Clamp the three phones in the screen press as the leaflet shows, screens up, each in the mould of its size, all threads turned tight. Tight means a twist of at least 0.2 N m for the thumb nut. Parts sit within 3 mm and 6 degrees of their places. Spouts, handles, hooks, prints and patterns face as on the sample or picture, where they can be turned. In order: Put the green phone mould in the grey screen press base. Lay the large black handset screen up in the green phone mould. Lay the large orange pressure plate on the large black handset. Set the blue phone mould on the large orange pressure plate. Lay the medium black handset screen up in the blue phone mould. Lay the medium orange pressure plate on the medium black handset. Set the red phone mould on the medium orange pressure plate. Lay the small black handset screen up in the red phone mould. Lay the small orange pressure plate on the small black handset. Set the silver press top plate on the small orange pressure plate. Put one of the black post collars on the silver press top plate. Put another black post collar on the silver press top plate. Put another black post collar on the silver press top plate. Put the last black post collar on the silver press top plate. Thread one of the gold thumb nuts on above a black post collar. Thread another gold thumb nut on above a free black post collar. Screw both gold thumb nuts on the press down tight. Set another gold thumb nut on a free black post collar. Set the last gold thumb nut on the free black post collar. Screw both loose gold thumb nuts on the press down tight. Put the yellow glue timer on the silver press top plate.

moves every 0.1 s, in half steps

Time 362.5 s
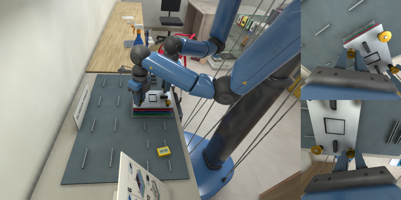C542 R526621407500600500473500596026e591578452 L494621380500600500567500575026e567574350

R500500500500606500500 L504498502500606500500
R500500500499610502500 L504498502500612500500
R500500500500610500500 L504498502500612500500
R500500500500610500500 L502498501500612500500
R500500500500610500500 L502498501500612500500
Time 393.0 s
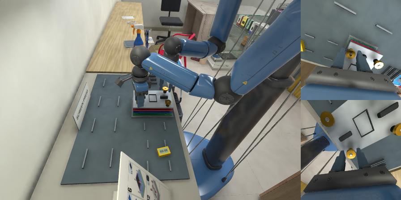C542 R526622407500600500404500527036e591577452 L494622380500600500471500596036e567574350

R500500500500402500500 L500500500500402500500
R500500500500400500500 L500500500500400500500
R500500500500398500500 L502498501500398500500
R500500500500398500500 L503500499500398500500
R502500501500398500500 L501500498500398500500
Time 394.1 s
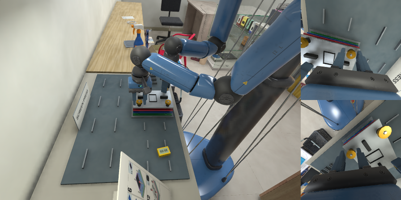C542 R526622407499600500459500409036e591577452 L494622380500600500401500485036e568574350

R500500500500502500480 L500500500500500500480
hold
hold
hold
hold
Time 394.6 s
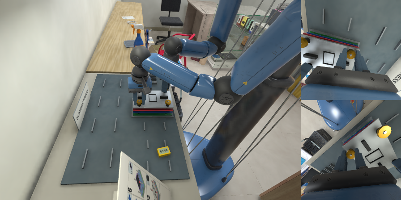C542 R526622407499600500459500409026e591577452 L494622380500600500401500485026e568574350

hold
R500500500500506500500 L502500501500508500500
R500500500500540500500 L502500501500542500500
R502500501500570500500 L502500501500572500500
R500500500500558500500 L502500501500560500500
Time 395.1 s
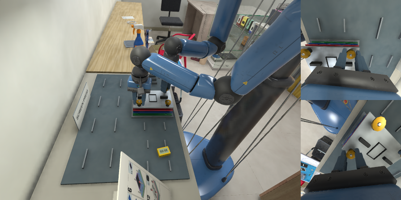C542 R526622407499600500434500425028e591577452 L494622380500600500401500515028e568574350

hold
hold
R501500503498508499500
hold
hold
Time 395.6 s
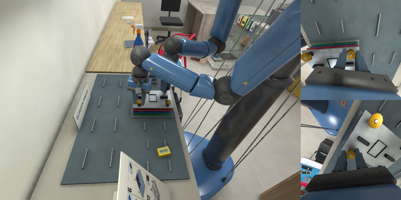C542 R526622407500600500431500428027e591577452 L494622380499600500402499519027e568574350

L502500501500546500500
L502500501500580500500
L502500501498558499500
hold
hold
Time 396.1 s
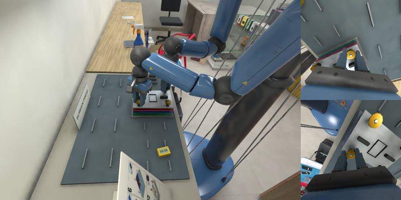C542 R526622407500600500431500428027e591577452 L494623380500600500416500554026e568574350

hold
L502500501500544500500
L502500501500578500500
L502500501500562500500
hold
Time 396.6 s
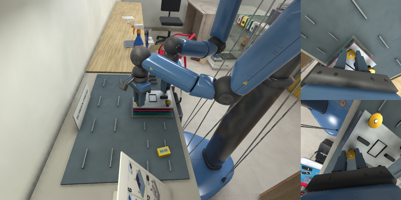C542 R526622407500600500430500428027e591577452 L494623380499600500438500579028e568574350

hold
hold
R500500500500500500500
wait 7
R500500500500500500510 L502500501500506500510
hold
hold
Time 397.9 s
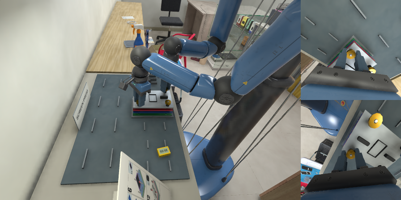C542 R526622407500600500431500428027e591577452 L494623380499600500441500581034e568574350

hold
hold
hold
R500494500 L500492500
R502474501502504501500 L500470500
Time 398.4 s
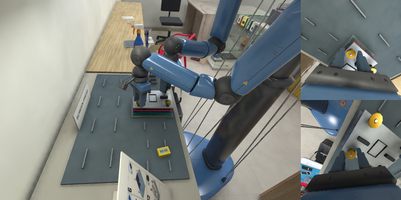C542 R526622407500600500430500428037e591578452 L494622380499600500442500581037e568574350

R501456503 L501452498500498500500
R498460513500496500500 L505456489
R495474524500482500500 L514474476501490498500
R492488540500452500500 L528496451501470498500
R489494555501424498500 L540512431498452499525
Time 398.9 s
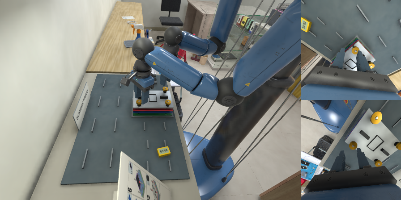C542 R525614413499600500443499418037e592577452 L497614374500600501433499574037e570575348

R490496562503410499500 L548524419498442499500
R491500560502412501500 L550528415500438500500
R493510547500436500500 L548530414500438500500
R496518531500460500500 L547532416500438500500
R497514514502480501500 L547532416498438499500
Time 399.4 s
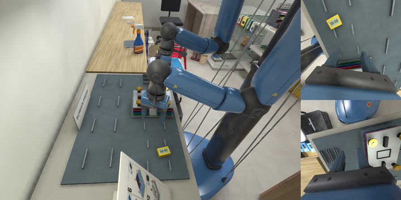C542 R523615427500600499506499400037e596577452 L511621351500600501403500525062e589578341

R498506504 L547532416498438499500
L546530420498442499500
L542532432498448499500
L527538453499462502500
L515540474499478502500
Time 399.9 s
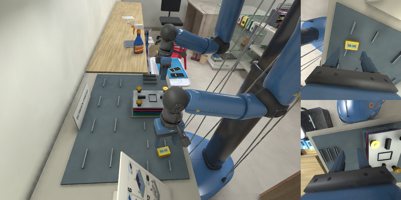C542 R523616427500600500509500400037e596577452 L522631332500600501403500474062e601577342

L504526491498492499500
L501510498
hold
L500500500500500500500
hold
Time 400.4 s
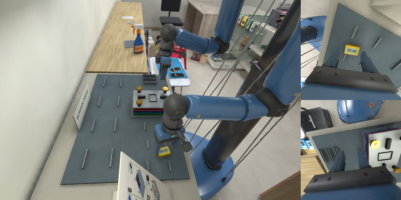C542 R523616427500600500509500400037e596577452 L523635330500600500405500470062e602577342

hold
hold
L497512501500502500500
L493524501
L496524500500502500500
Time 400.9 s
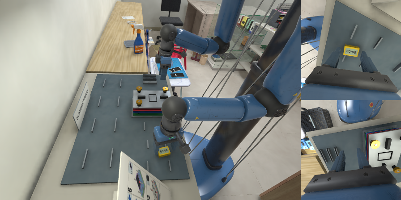C542 R523616427500600500509500400037e596577452 L522638330500600500404500471062e601577342

L500518500
L500514500
L500514500
hold
hold
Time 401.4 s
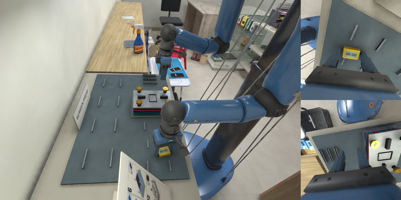C542 R523616427500600500509500400037e596577452 L522641330500600500404500472062e601577342

L500500500500500500480
hold
hold
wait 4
L500498500500500500494
hold
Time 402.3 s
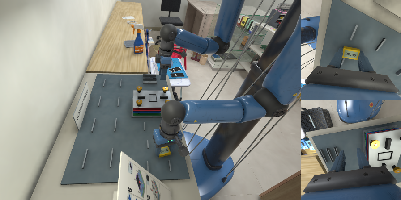C542 R523616427500600500509500400037e596577452 L522641330500600500404500472047e601577342

hold
hold
L500486500
L500470504500502500500
L495458524500520500500
L492454549500542500500
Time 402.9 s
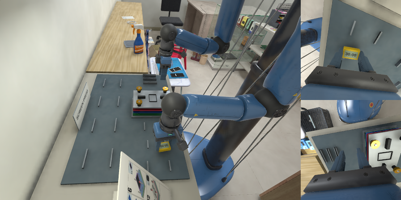C542 R523616427500600500509500400037e596577452 L521634334500600500402500482047e601577341

L487456572500560500500
L482462587500574500500
L481468595501578498500
L482472596503578499500
L482474596503580499500
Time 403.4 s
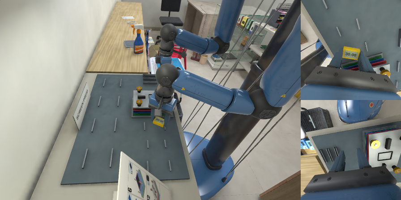C542 R523616427500600500509500400037e596577452 L517625359500600500414500551047e594578340

L482474598502580501500
L481474598500578500500
L482474598501578498500
L481476595503578499500
L482478587502572501500
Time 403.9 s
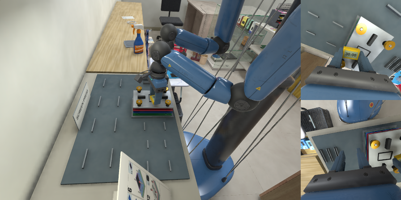C542 R523616427500600500509500400037e596577452 L512618383500600500466500594047e581577346

L487486567500552500500
L492494543500530500500
L497500521502514501500
hold
hold
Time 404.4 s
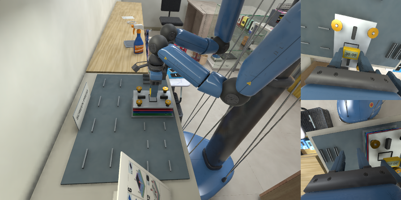C542 R523616427500600500509500400037e596577452 L510617394500600500493500600047e575576351

hold
L498500499
hold
L500500500
hold
hold
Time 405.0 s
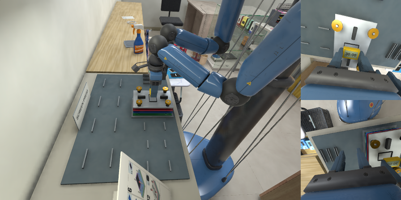C542 R523616427500600500509500400037e596577452 L510617394500600500493500600047e575576351

L502520501
L502538501
L500534500
L500520500
L500510500
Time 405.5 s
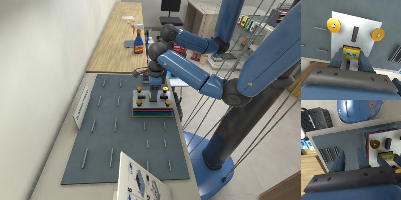C542 R523616427500600500509500400037e596577452 L510624394500600500493500600047e576576350

L500506500
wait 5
L500500500500500500510
L500500500500500500508
hold
hold
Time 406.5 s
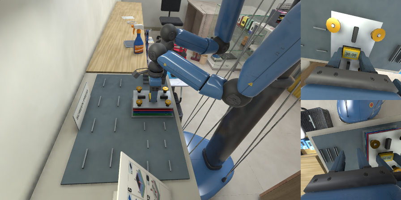C542 R523616427500600500509500400037e596577452 L510624394500600500493500600057e576576350

hold
hold
L501488498
L502466496
L502454483
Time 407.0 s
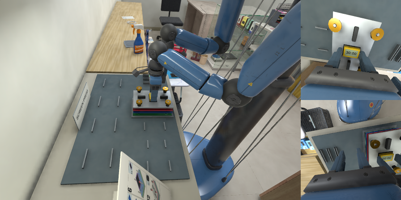C542 R523616427500600500509500400037e596577452 L510621393500600500493500600055e576576350

L508458457
L514470434
L517480419
L519486411
L519488409
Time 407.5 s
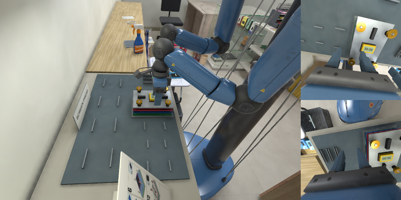C542 R523616427500600500509500400037e596577452 L513613378500600501493499600055e584577344

L516490417
L513490426
L512502444
L508522466
L503528484498500499500
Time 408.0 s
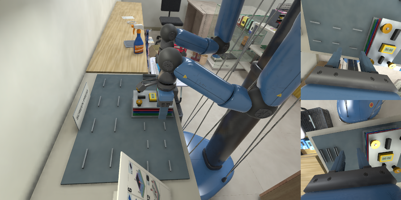C542 R523616427500600500509500400037e596577452 L517614357500600501493499600055e592578340

L501516494
hold
hold
hold
hold
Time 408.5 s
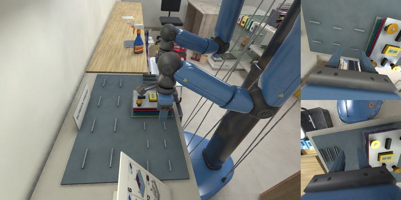C542 R523616427500600500509500400037e596577452 L518616357500600500493500600055e593578340

hold
hold
hold
hold
hold
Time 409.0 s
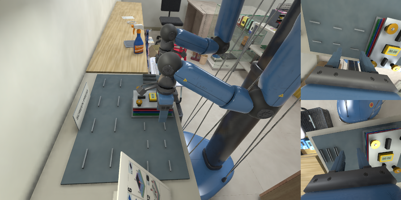C542 R523616427500600500509500400037e596577452 L518616357500600500493500600055e593578340

done
